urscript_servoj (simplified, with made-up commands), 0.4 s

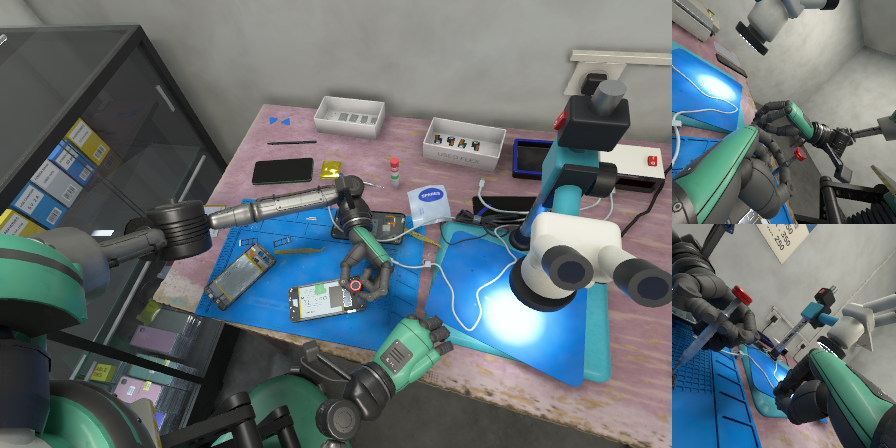R joints 24 21 -61 106 -42 -53 67, 494 46 50, 61 10 -79, 76 24 61, 0, tips 13 40 123, 21 48 125, 4 50 125, -12 51 122, -28 53 109. L joints 38 34 -37 60 126 -96 -20, 410 145 81, -81 -57 -15, -58 82 3, 0, tips 19 -38 106, 19 -54 107, 7 -45 63, -10 -43 56, -22 -41 51. Torso joints 246. Camera 362 -77 694, 13 52 -84, 88 -45 -15
right: servoj([0.4138, 0.3591, -1.0688, 1.8460, -0.7294, -0.9264, 1.1665])
right: rq_move(255)
right: set_thumb([0.013, 0.040, 0.123])
right: set_index([0.021, 0.048, 0.125])
right: set_middle([0.004, 0.050, 0.125])
right: set_ring([-0.012, 0.051, 0.122])
right: set_little([-0.028, 0.053, 0.109])
left: servoj([0.6702, 0.5936, -0.6492, 1.0415, 2.1981, -1.6792, -0.3439])
left: rq_move(255)
left: set_thumb([0.019, -0.038, 0.106])
left: set_index([0.019, -0.054, 0.107])
left: set_middle([0.007, -0.045, 0.063])
left: set_ring([-0.010, -0.043, 0.056])
left: set_little([-0.022, -0.041, 0.051])
set_torso([0.246])

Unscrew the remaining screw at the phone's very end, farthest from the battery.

right: servoj([0.4150, 0.3592, -1.0683, 1.8483, -0.7272, -0.9280, 1.1639])
right: rq_move(254)
right: set_thumb([0.015, 0.042, 0.123])
right: set_index([0.022, 0.051, 0.125])
left: servoj([0.5356, 0.6898, -0.6001, 1.2127, 2.2741, -1.4751, -0.3108])
left: set_thumb([0.020, -0.053, 0.097])
left: set_index([0.022, -0.039, 0.096])
left: set_ring([-0.011, -0.043, 0.056])
left: set_little([-0.021, -0.041, 0.052])
